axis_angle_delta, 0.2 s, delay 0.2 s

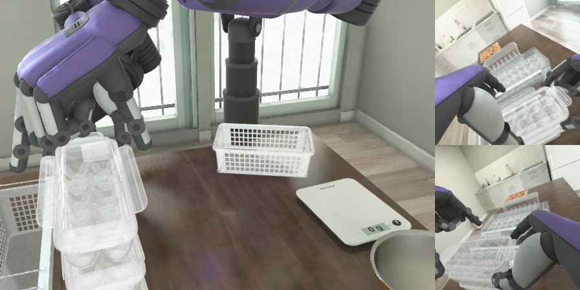R 957 247 189, 52 69 -50, 80 -60 0, 60, tips 26 24 218, 26 142 219, 11 79 110, -18 75 98, -39 73 89. L 1040 345 271, -5 -6 -100, -83 56 1, 120, tips 26 19 216, 26 -179 219, 11 -76 130, -17 -70 116, -37 -68 104. Camera 1415 884 590, -73 -52 -45, -58 82 -1

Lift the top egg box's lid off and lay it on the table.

right position: 1.4 0.0 -0.3; rotation: 0.02 0.04 1.00 3.3; gripper: 4.5; thumb: 0.2 3.5 -0.6; index: 0.3 -3.5 -0.5; middle: 0.0 0.0 0.0; ring: -0.1 0.0 0.0; little: 0.1 -0.1 0.0
left position: 0.0 0.1 -0.1; rotation: 0.95 -0.18 -0.24 0.3; gripper: 12.0; thumb: -0.1 0.0 0.0; index: 0.0 -0.3 -0.1; middle: 0.0 0.0 0.0; ring: 0.0 0.0 0.0; little: 0.0 0.0 0.0
